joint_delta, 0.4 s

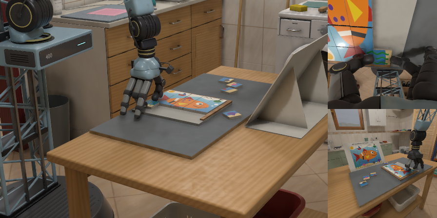R joints -11 33 -13 129 28 21 70, 549 10 35, 0 5 -100, -12 -99 -5, 39, tips 0 -33 158, 30 114 165, 0 30 160, -30 113 165. Torso joints 493. Camera 1407 -1544 667, -43 83 -35, 89 45 -3

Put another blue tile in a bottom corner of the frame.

R491487489502493512507504t500497500i500503498m500503500r500503498
